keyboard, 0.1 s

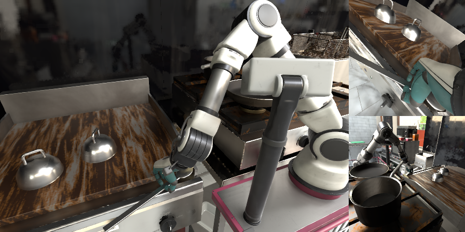R -38 498 441, 0 99 -11, -65 8 76, 6, tips 18 32 107, 18 61 108, 7 45 63, -10 43 55. Camera 497, 0 46 89, 100 1 0

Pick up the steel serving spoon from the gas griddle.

> a5 s1 x6
